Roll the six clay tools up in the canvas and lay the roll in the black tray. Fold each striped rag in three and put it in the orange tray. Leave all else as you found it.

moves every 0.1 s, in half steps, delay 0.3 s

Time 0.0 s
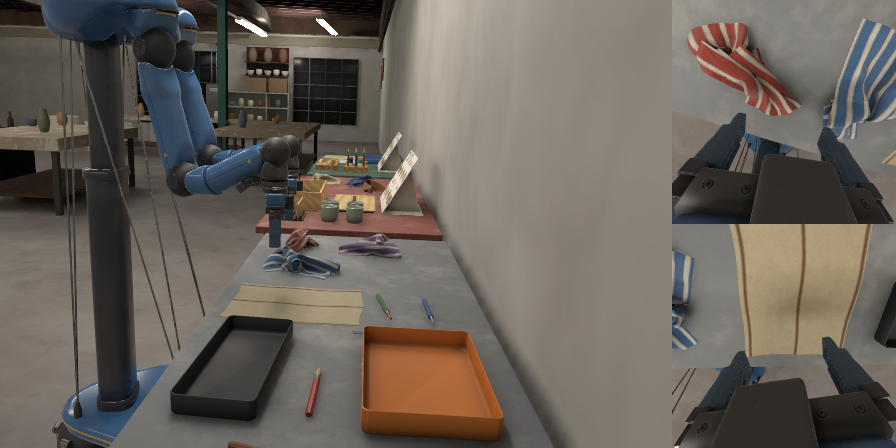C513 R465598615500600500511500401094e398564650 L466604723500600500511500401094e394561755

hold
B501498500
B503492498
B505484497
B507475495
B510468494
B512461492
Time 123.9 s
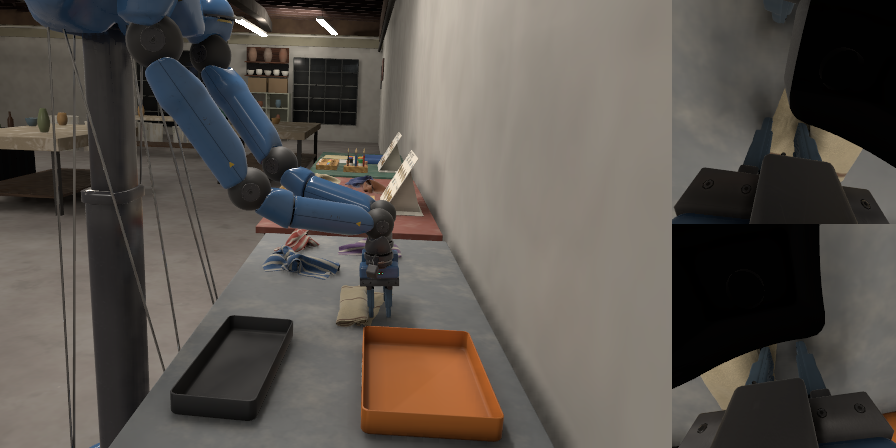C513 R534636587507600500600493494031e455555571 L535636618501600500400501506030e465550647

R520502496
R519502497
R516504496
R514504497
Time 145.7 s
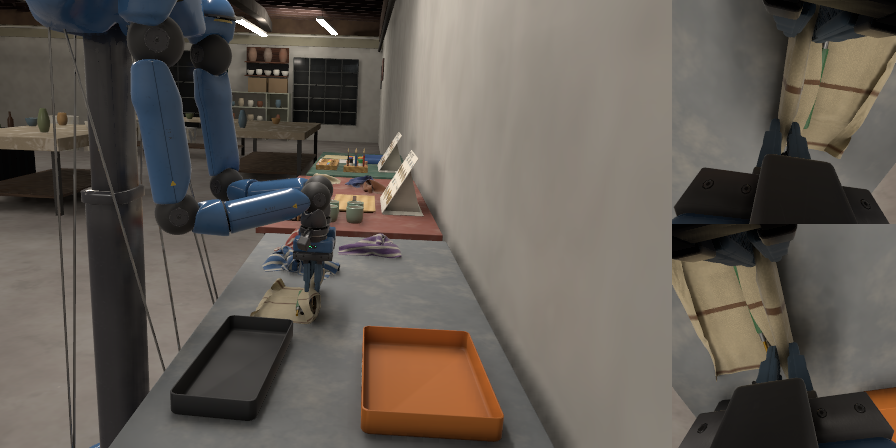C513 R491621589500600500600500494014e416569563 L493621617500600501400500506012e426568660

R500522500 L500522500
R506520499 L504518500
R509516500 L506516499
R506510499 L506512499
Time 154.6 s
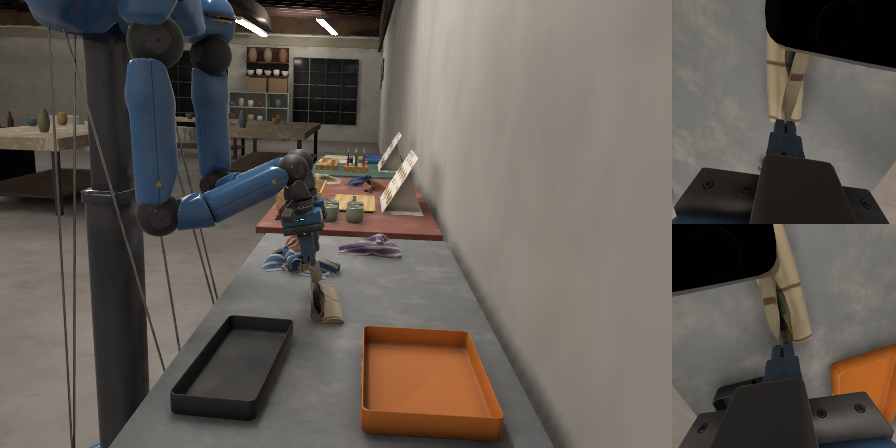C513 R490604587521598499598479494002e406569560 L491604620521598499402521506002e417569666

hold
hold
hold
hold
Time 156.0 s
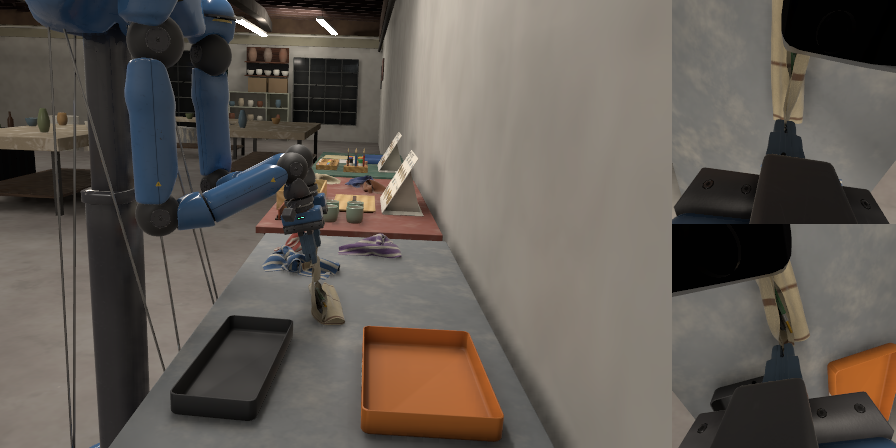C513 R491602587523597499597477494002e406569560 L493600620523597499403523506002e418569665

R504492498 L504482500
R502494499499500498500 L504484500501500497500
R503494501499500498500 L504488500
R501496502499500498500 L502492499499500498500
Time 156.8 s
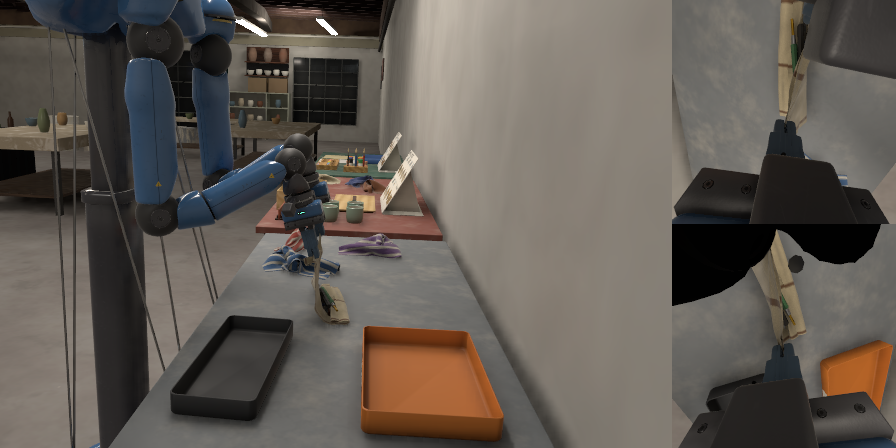C513 R492599587527596498596473494002e406569560 L495593620527596499404527505002e420569664

hold
R504498500 L504498500
R511496499 L509494500
R518496499 L515492498
R522496499 L520492498
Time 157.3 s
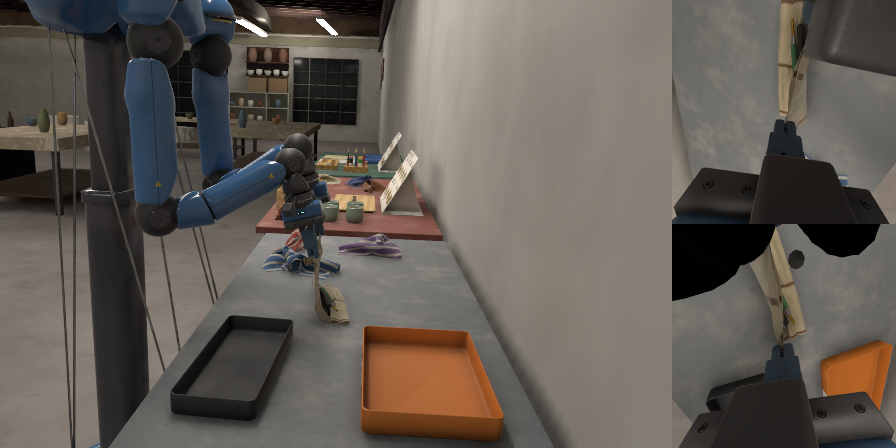C513 R492599587527596498596473494002e406569560 L495593620527596499404527505002e420569664

R524496498 L521490500
R526496497 L522490499
R524494498 L522490499
R521496497 L520490498
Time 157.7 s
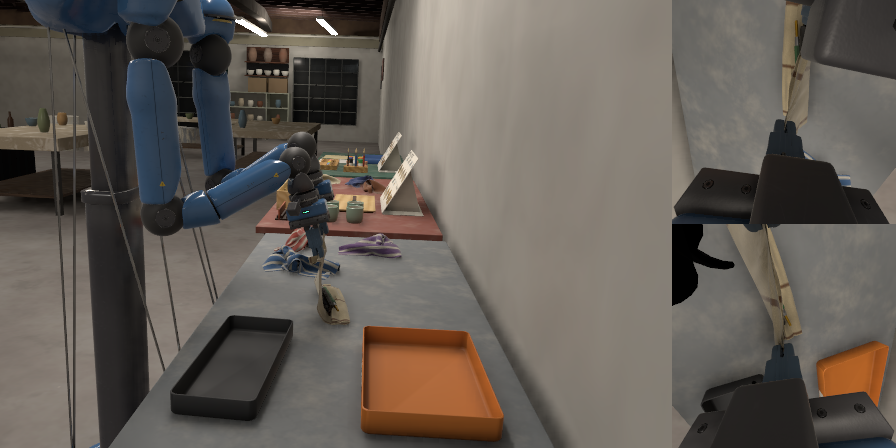C513 R496598587527596498596473494002e409569561 L498592619527596499404527505002e422569662

R520496498 L518490499
R515496498 L513494499
R511498499 L509496500
R509498500 L507496501
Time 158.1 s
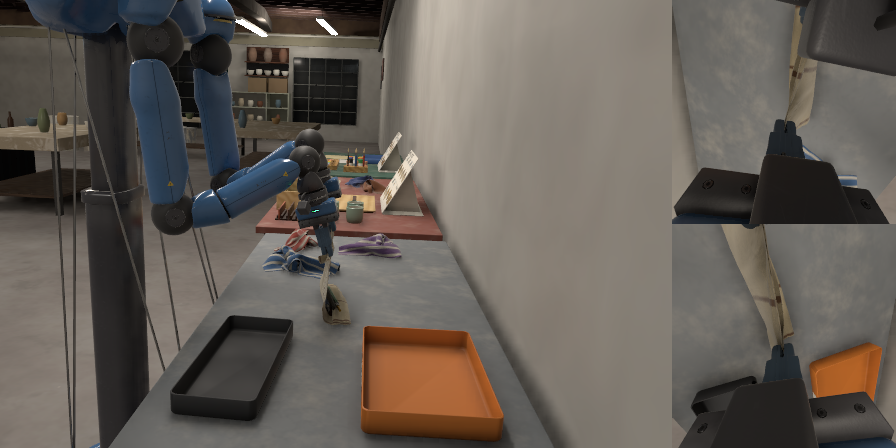C513 R501598586527596498596473494002e414569563 L503589619527596498404527505002e427568660

R504498500
hold
hold
hold
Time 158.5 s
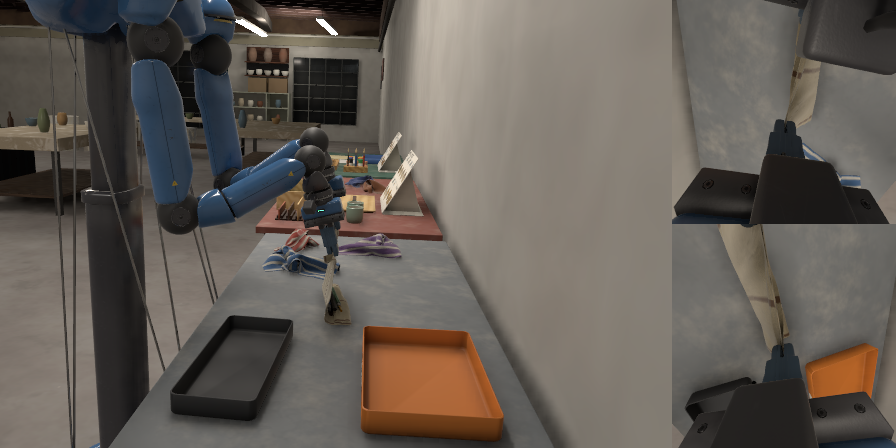C513 R504597586527596498596473494002e417569564 L505588619527596498404527505002e429568658

hold
hold
hold
hold
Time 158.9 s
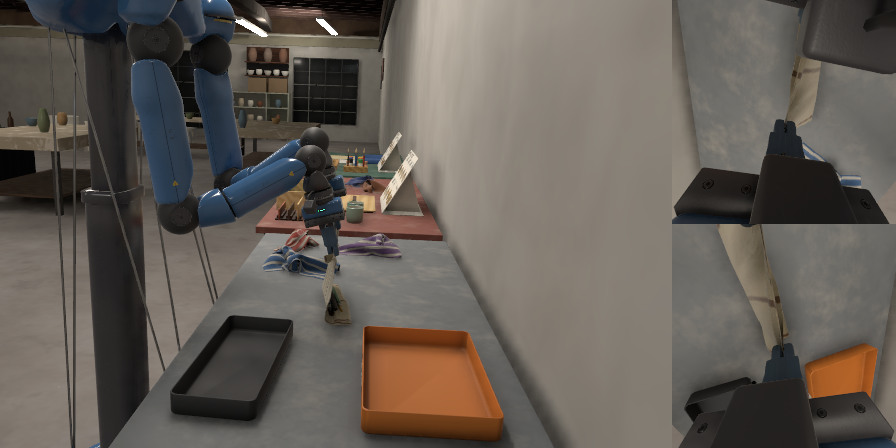C513 R504597586527596498596473494002e417569564 L505588619527596498404527505002e429568658

hold
hold
hold
hold
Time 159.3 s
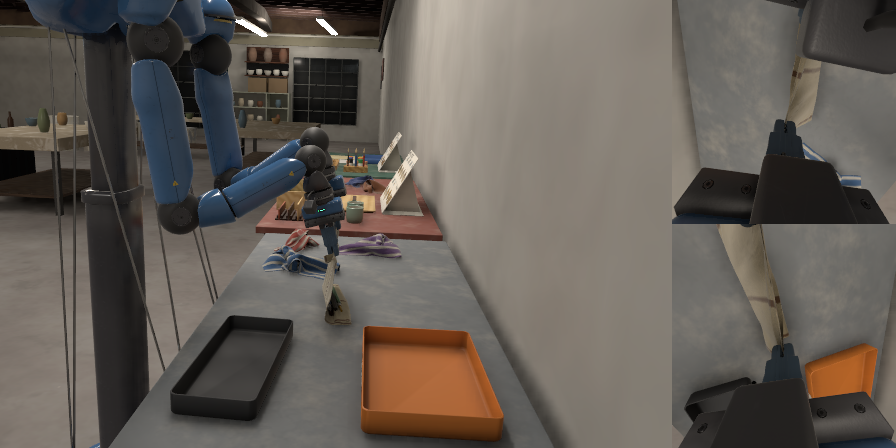C513 R504597586527596498596473494002e417569564 L505588619527596498404527505002e429568658

hold
hold
R509502500 L509502500
R518506499 L521506500
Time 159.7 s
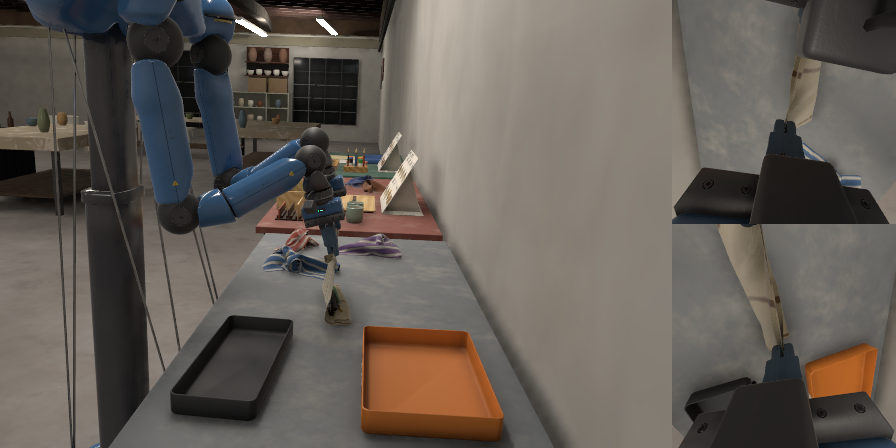C513 R504597586527596498596473494002e417569564 L505588619527596498404527505002e429568658

R529510498501500502500 L531510499501500502500
R537514496 L542514497
R543516495499500503500 L546518497501500502500
R544516496499500503500 L548518496499500503500
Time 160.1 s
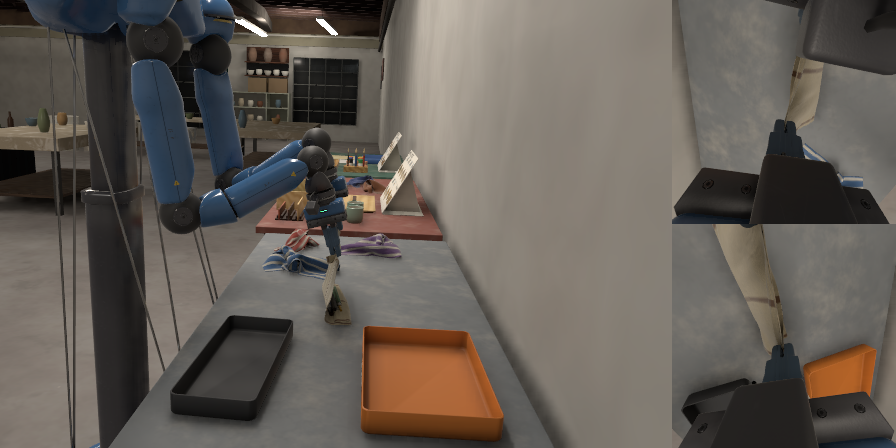C513 R506598586527596498596473494002e418569564 L507589619527596499404527505002e430567658

R540518498499500503500 L546520497499500503500
R537520498499500503500 L545524498499500503500
R536522499499500503500 L542526497502500504500
R535524497502500504500 L542528497502500504500
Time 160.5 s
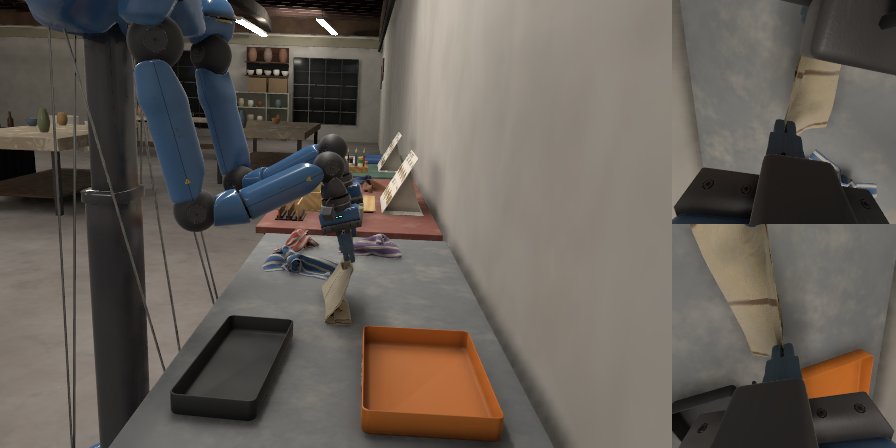C513 R515601585525597499597475494002e426567566 L517593618525597499403525506002e437565655

R533526498502500504500 L540532498499500503500
R529528498499500503500 L536536499499500503500
R524530498499500503500 L533538498500500504500
R522530499500500504500 L531538499
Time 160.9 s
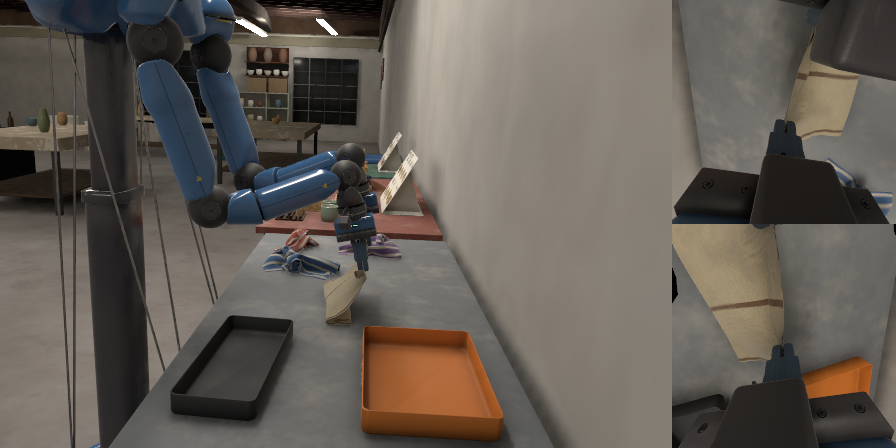C513 R523606585522597499597478494002e434565567 L527599618522597500403522506002e445563653

R521532500500500504500 L529540498499500503500
R521534500500500504500 L526544497500500504500
R518536499 L522546499500500504500
R515536498500500504500 L521546500500500504500
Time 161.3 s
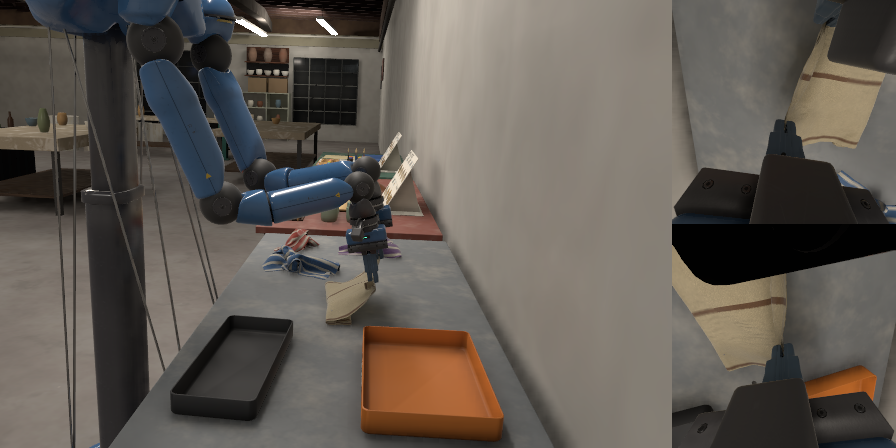C513 R529613585519598499598481494002e440563568 L535608617519598499402519506002e451560651

R511538499500500504500 L516548500500500504500
R509536500500500504500 L512548498500500504500
R504536500500500504500 L506548499500500504500
R502534499502500504500 L502544499
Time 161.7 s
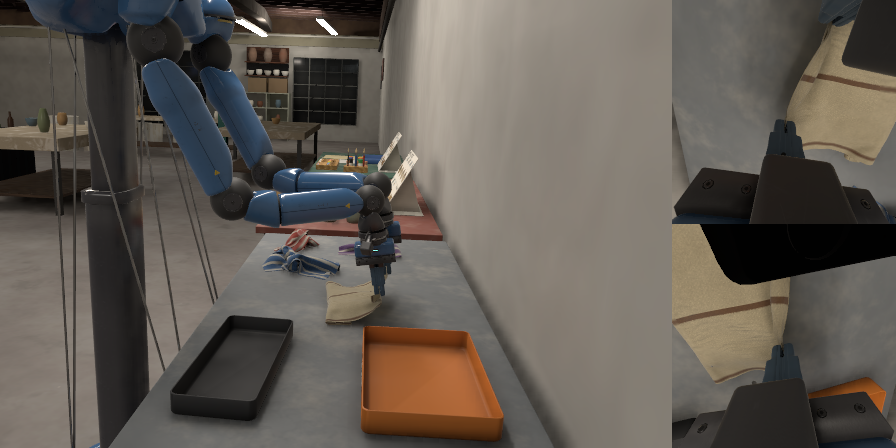C513 R533622584515599499599485494003e446561569 L540618617515599500401515506002e458556649

R497532499502500504500 L496538502499500503500
R496524500499500503500 L494530501
R494518501 L491522500501500502500
R492512502500500500500 L491514500
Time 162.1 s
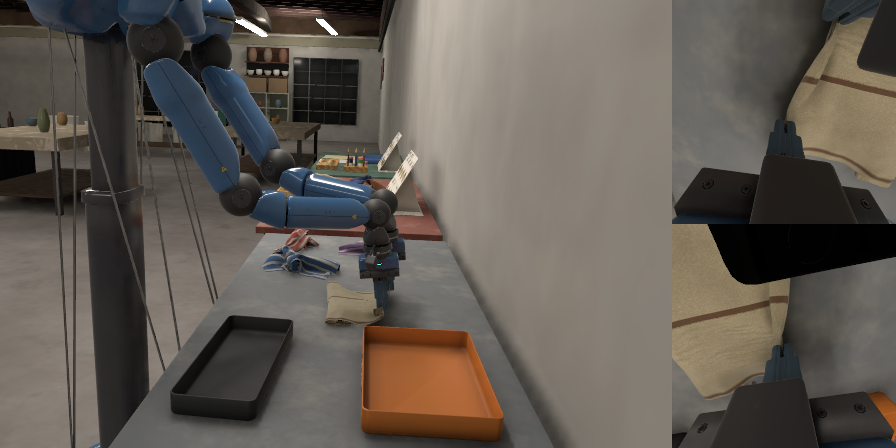C513 R534630584512599500599488494003e450558569 L542629617512599500401512506002e463552647

R494506501
R497502499 L497502499
hold
hold
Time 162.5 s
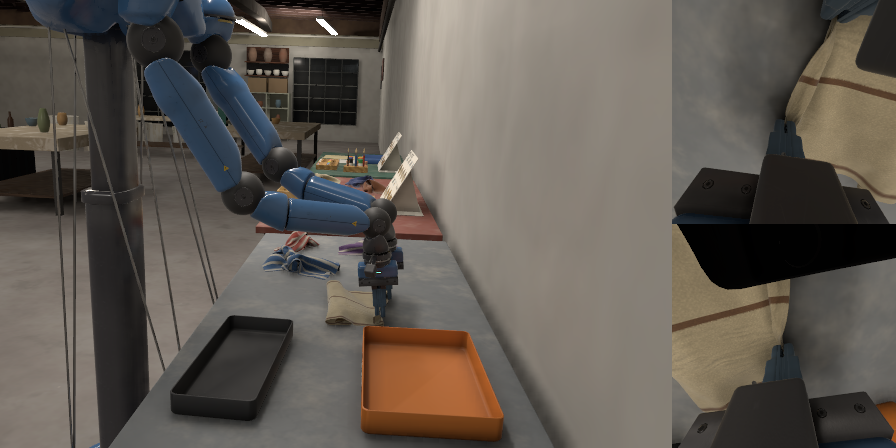C513 R533634585511599499599489494002e451558569 L541635617511599500401511506002e464551647

hold
R504498500500500500505 L503498501500500500506
R507498501500500500515 L507498501500500500516
R511498499 L511498499
R515494498500500500525 L515494498500500500527
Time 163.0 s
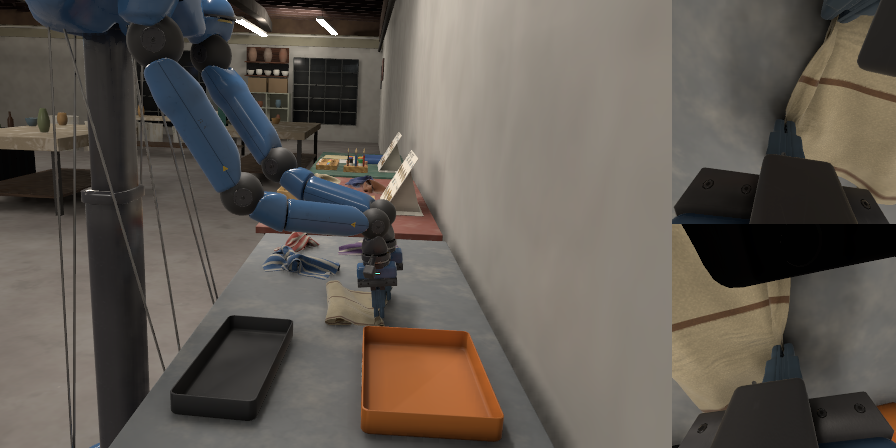C513 R533635584511599499599489494003e450558569 L540635617511599500401511506002e464551647

R520482498 L518482499499500498500
R521468500501500497509 L522468499498500496509
R512452505500500496500 L507452501
R496442509499500498512 L488442502502500499512
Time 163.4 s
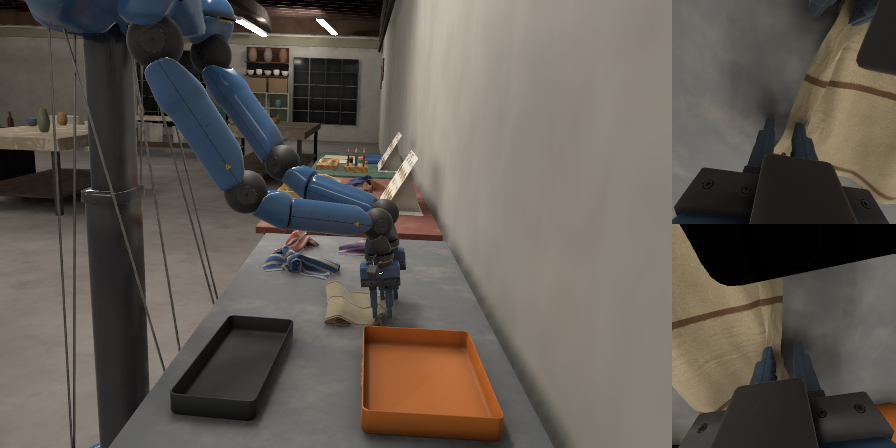C513 R536634584511599499599489494030e453557570 L543634617510599500401510506030e467549646

R475448514499500503500 L461448503501500502500
R460460518500500504511 L441460505500500504512
R452468520501500506500 L432468505501500506500
R449474519501500506507 L429472505501500506507
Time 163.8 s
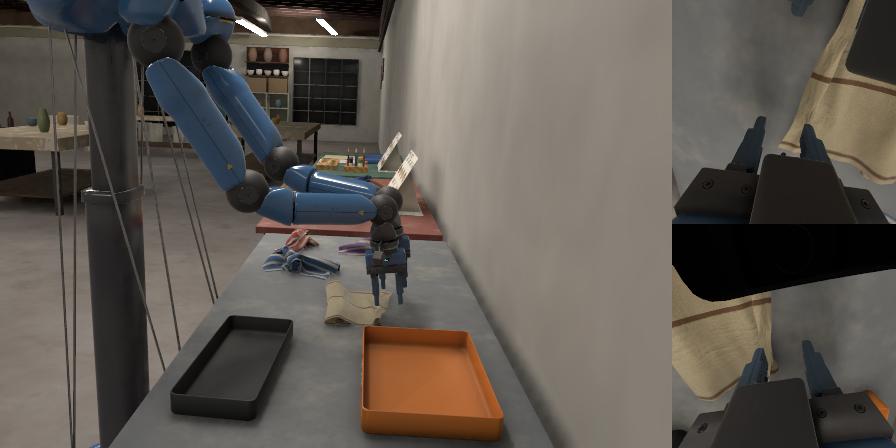C513 R538625585512599499599488494051e453557570 L545625617512599500401512506051e464551647

R445484517499500507500 L428484506500500509500
R441494512500500509504 L425496505500500509504
R440502508500500509500 L427504504500500509500
R442508502501500506503 L431508504499500507500
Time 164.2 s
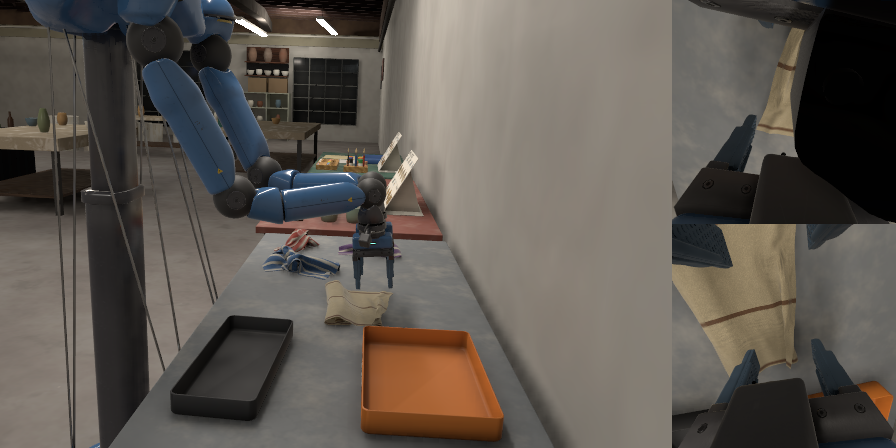C513 R528617589509600500599491494069e445561570 L531617618509600500401509506070e452559651

R449508503501500506500 L443508504501500506500
R458508503 L454508503501500506504
R470506503500500504500 L465506503
R480504502 L476504502
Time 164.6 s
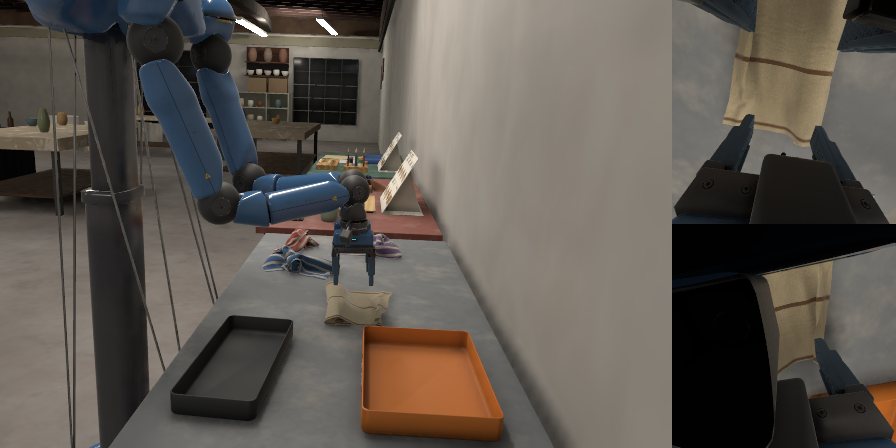C513 R515617591503600500600497494076e436564569 L515617619503600500400503506074e441564654

R491502500 L487502501
hold
hold
hold
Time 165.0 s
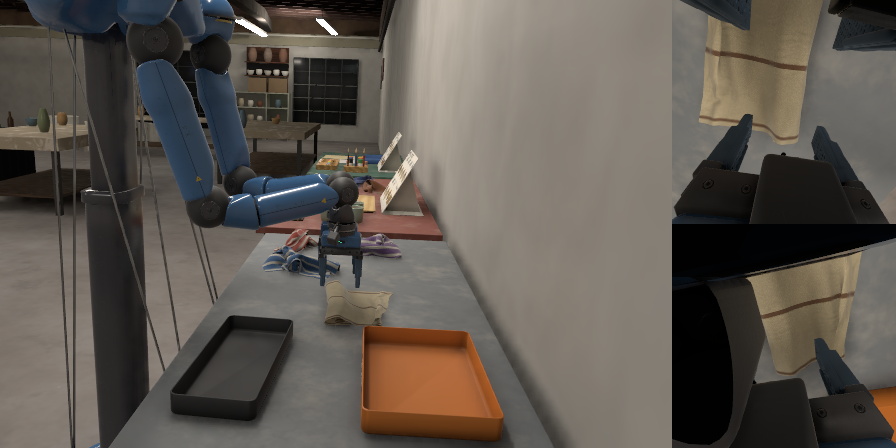C513 R508618592500600500600500494076e431566568 L507618620501600500400501506078e436566657

R500512500 L500512500
R500526500 L500528500500500500496
R500542500 L498544501
R500552500 L498552501500500500495
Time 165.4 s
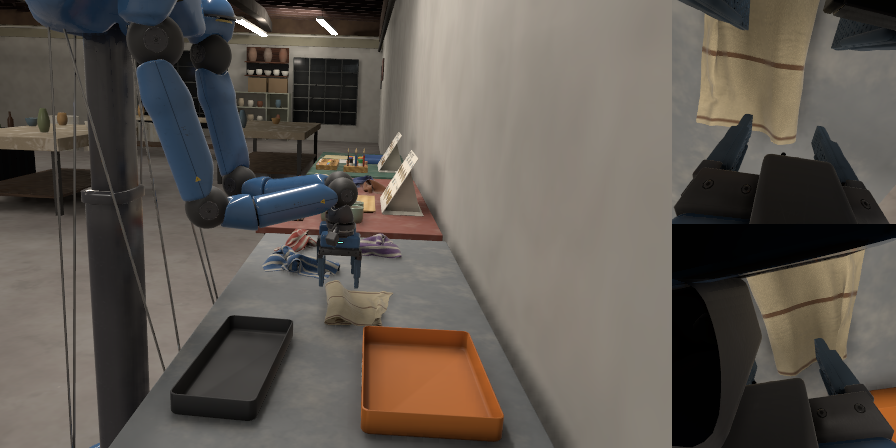C513 R507619592500600500600500494076e431566568 L506619620500600500400500506078e435566657

R500550500 L496550500
R500542500 L497540499
R500530500 L498530501
R500520500500500500495 L500522500500500500495
